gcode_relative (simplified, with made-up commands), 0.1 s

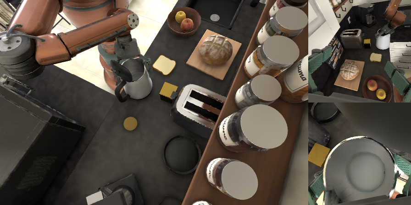R 391 -452 140, 26 -51 -82, -89 -45 0, 138. L 577 59 473, 8 -88 -48, -90 14 -41, 138. Camera 608 -751 838, -13 28 -95, 96 26 -6

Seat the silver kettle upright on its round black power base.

G4 P0
